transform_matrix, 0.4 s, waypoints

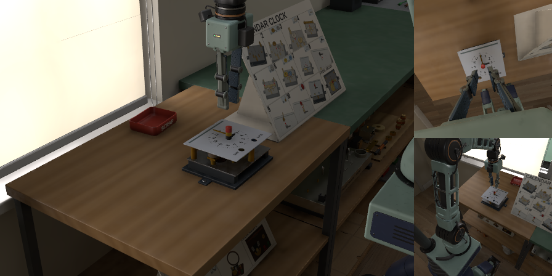R 479 46 177, 1 -1 -100, 0 -100 1, 30. Base. Camera -146 1007 671, 51 -72 -46, -82 -58 0
matrix: 1.000 0.001 0.009 0.479 0.001 -1.000 -0.007 0.046 0.009 0.007 -1.000 0.177; gripper: 0.030
base: 0.000 0.000 0.000

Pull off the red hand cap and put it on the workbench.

matrix: 1.000 0.001 0.006 0.477 0.001 -1.000 -0.003 0.047 0.006 0.003 -1.000 0.117
